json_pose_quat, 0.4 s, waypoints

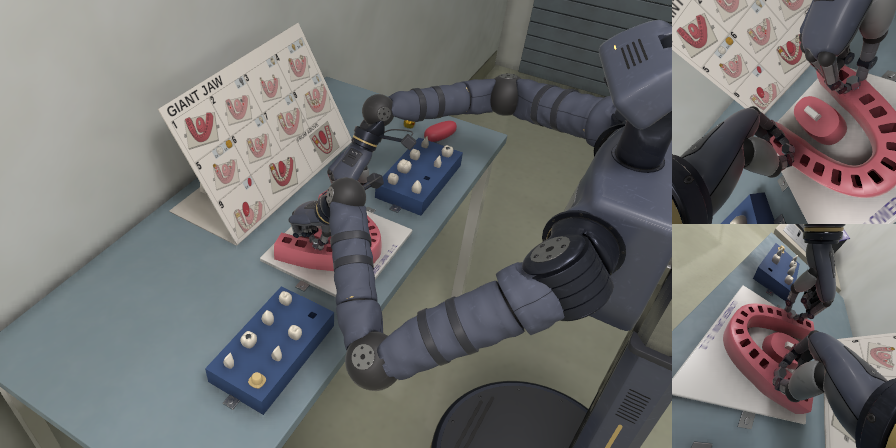R 582 -1 74, 0 -1 -100, 15 99 -1, 4, tips 16 33 124, 16 61 125, 6 45 63, -10 43 56, -22 41 51. L 579 148 74, -1 1 -100, -97 23 1, 4, tips 14 -33 124, 16 -60 125, 7 -45 63, -10 -42 57, -22 -41 51. Base. Camera 15 943 1020, 40 -62 -68, -84 -55 1
{"right": {"position": [0.582, -0.001, 0.074], "rotation": [0.001, -0.073, -0.997, 0.006], "gripper": 0.004, "thumb": [0.016, 0.033, 0.124], "index": [0.016, 0.061, 0.125], "middle": [0.006, 0.045, 0.063], "ring": [-0.010, 0.043, 0.056], "little": [-0.022, 0.041, 0.051]}, "left": {"position": [0.579, 0.148, 0.074], "rotation": [0.001, 0.622, -0.783, -0.005], "gripper": 0.004, "thumb": [0.014, -0.033, 0.124], "index": [0.016, -0.060, 0.125], "middle": [0.007, -0.045, 0.063], "ring": [-0.010, -0.042, 0.057], "little": [-0.022, -0.041, 0.051]}, "base": [0.000, 0.000, 0.000]}

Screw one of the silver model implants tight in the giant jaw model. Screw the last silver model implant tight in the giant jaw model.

{"right": {"rotation": [-0.002, -0.394, -0.919, 0.005], "gripper": 0.000, "thumb": [0.016, 0.046, 0.120], "index": [0.017, 0.049, 0.120], "ring": [-0.010, 0.044, 0.055], "little": [-0.021, 0.041, 0.051]}, "left": {"position": [0.580, 0.148, 0.075], "rotation": [0.000, 0.328, -0.945, 0.001], "gripper": 0.000, "thumb": [0.016, -0.047, 0.120], "index": [0.017, -0.048, 0.121], "ring": [-0.010, -0.043, 0.056], "little": [-0.022, -0.042, 0.051]}}
